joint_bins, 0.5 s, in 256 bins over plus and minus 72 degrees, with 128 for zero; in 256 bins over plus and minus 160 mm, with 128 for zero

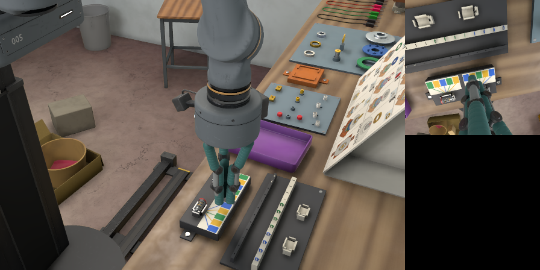R joints 9 -10 52 113 -8 17 -31, 556 -19 857, 0 -2 -100, 53 -85 2, 7. Torso joints 841. Camera 760 -522 1391, -35 72 -60, 90 43 -1

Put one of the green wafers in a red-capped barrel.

120 130 146 79 124 163 123 16 128
